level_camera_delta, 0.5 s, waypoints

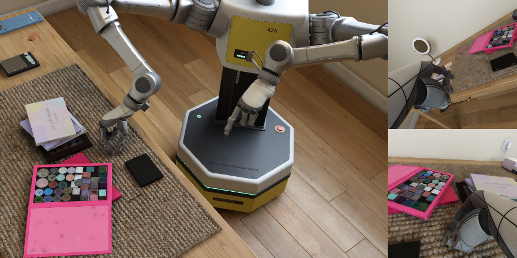R -157 1300 1119, 7 90 -43, -100 3 -9, 3, tips 16 37 135, 17 65 135, 7 47 80, -11 44 71. L 228 1135 1093, -10 98 -15, 54 18 83, 0, tips 27 -85 102, 31 -118 131, 6 -44 71, -10 -41 63. Camera 1319, 5 73 68, 100 -8 0

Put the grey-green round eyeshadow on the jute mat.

R492475487500500500501t500501500i500500500m500500500r500500500 L500500500t500500500i500500501m500500499r500500500
